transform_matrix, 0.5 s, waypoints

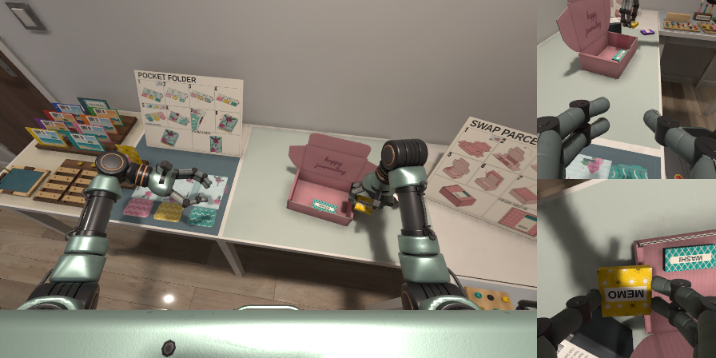R 459 -303 916, 1 0 -100, 40 92 1, 47, tips 0 -33 145, 12 31 146, -12 31 146. L 468 192 968, -1 -88 -47, -100 1 0, 34, tips 0 26 145, 12 -25 147, -12 -25 147. Base. Head 0 56. Camera 125 1 1545, 56 0 -83, 0 -100 0
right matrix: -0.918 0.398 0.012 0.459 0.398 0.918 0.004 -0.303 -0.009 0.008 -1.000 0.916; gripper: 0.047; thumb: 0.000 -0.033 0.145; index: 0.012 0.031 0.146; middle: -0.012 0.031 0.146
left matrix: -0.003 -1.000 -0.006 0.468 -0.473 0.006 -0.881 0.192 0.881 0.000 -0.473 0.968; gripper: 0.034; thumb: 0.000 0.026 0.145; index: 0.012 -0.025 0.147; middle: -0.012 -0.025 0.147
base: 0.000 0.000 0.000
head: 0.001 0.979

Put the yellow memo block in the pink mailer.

right matrix: -0.946 0.323 0.003 0.539 0.323 0.946 -0.004 -0.223 -0.005 -0.003 -1.000 0.876; gripper: 0.032; thumb: 0.000 -0.023 0.143; index: 0.012 0.022 0.145; middle: -0.012 0.022 0.145
left matrix: -0.004 -1.000 -0.005 0.467 -0.473 0.007 -0.881 0.191 0.881 -0.001 -0.473 0.968; gripper: 0.033; index: 0.012 -0.025 0.146; middle: -0.012 -0.024 0.147
